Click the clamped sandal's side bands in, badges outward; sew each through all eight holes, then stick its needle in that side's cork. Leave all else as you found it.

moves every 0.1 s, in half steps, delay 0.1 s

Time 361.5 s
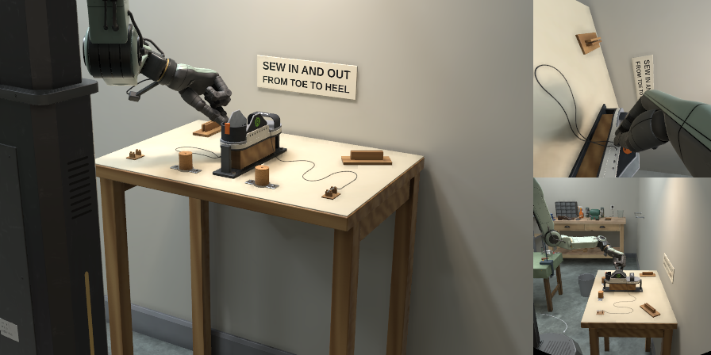C519 R476618705564571470554486583000t519549650i523563651m508553582r486550573e430562611

Rm500500504r500499504
Ri500496499m500500504
Rm500500503r500500503
hold
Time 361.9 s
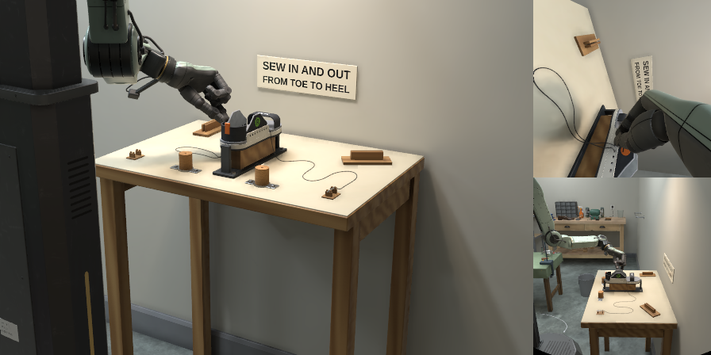C519 R475617706564571470554486583000t519549650i522564651m508553585r486549575e430562611

Ri501496499
Rm500500501r500500501
Rt501503498i501498499
hold
Rt501502499i500499500m500500501
Rt500503499i499501500r500500501
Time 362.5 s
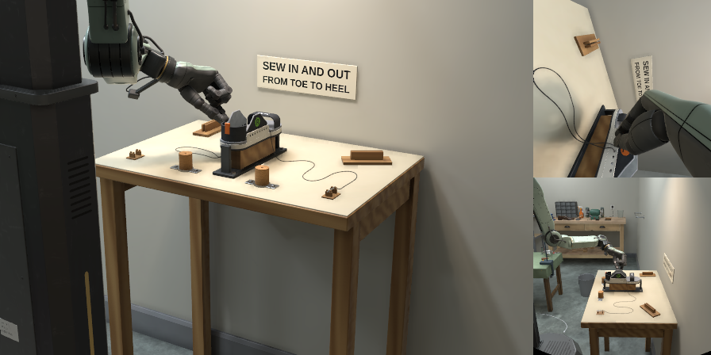C519 R475617706564571470554486583000t519547649i523562650m508553588r486549578e430562611

Rm500500501
Rt500504499i500499500
Ri500501500
Ri501500500
Rt501506498i501496499m500500498r500500499
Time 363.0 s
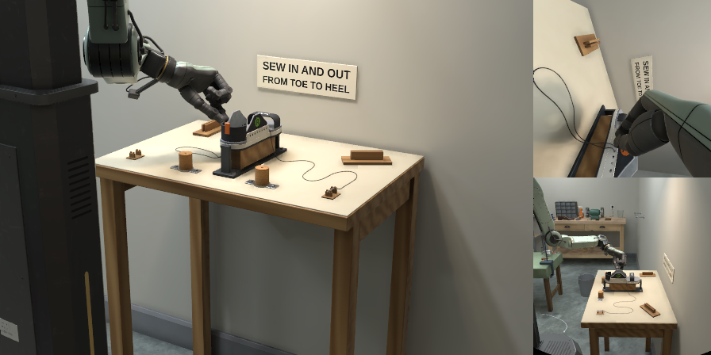C519 R475617706564571470554486583000t518547649i522563651m508553589r486549579e430562611

Rt501505498i501496499r500500498
Rt501500499i500501499m500500499r500500499
Rt501493500i499507500m500500502r500500501
Rt500491500i498511500r500500502
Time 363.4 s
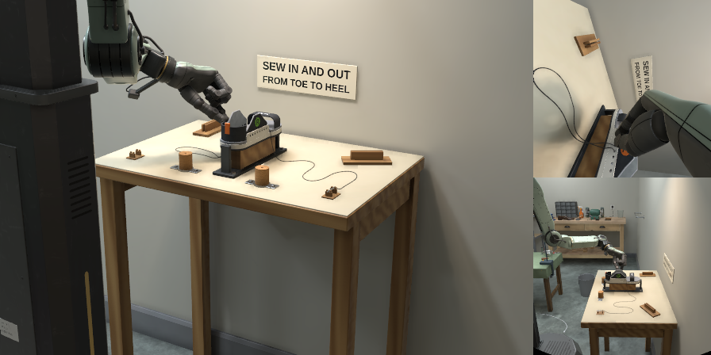C519 R475617706564571470554486583000t519547649i523562650m508553587r486549578e430562611

Rt500493500i498510500m500500502
Rt500496500i499508499
Ri500504500
hold
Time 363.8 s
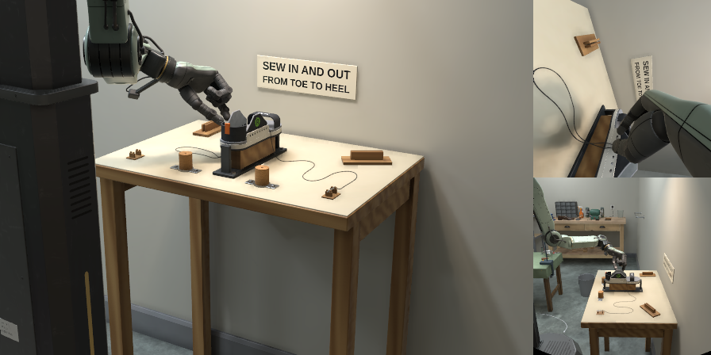C519 R475617706564571470554486583004t519539649i521572650m508553589r486549579e430562611

R502504496
R501518487i499499500
R502528480t500501500
R503528481
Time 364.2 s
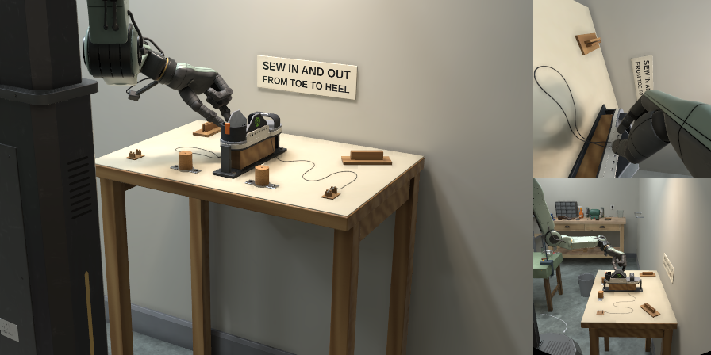C519 R476618705564571470554486583005t519539648i522574651m508553589r486549579e430562611

R507524483
R510518490
R512514495
R510512494
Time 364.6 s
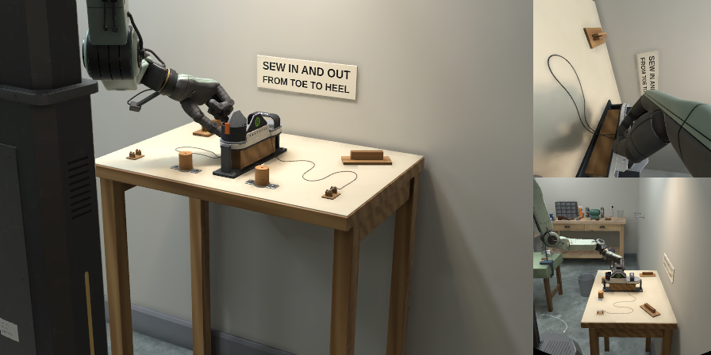C519 R477624701564571470554486583004t519540649i521573651m508553589r486549579e431562608

R507510495
hold
R505504496
hold
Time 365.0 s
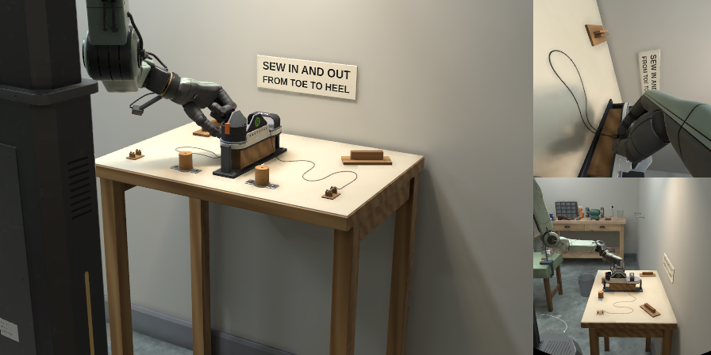C519 R478626701564571471554486583003t519540648i521572650m508553589r486549579e431562608

Ri500501499
hold
Ri500502500
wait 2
R496494500500506500500
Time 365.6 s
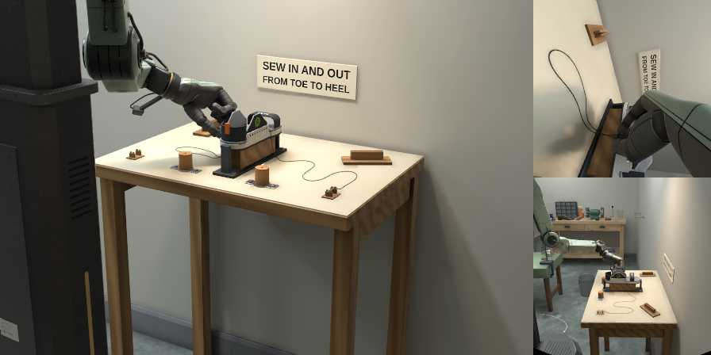C519 R478626701564571471554486583003t519540649i521572649m508553590r486549579e431562608

R490486506500512500500
R490486510500522500500
R492492507499530502500i499499500
R494494506500534500500i500499500
